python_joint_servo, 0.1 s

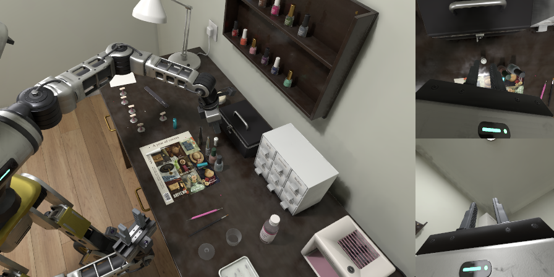R joints 25 -10 -50 59 14 97 -64, 379 50 242, 0 0 100, -27 -96 0, 36. L joints 81 79 -85 84 -100 73 33, 462 532 110, 23 12 -97, 46 -89 0, 24. Torso joints 342. Camera 612 -190 889, -16 64 -75, 95 30 5
right.servo_j([0.444, -0.169, -0.878, 1.032, 0.237, 1.695, -1.111])
right.gripper.move(0.036)
left.servo_j([1.410, 1.376, -1.491, 1.459, -1.738, 1.270, 0.584])
left.gripper.move(0.024)
torso.move(0.342)

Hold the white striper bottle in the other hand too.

left.servo_j([1.352, 1.364, -1.511, 1.443, -1.744, 1.190, 0.594])
left.gripper.move(0.023)
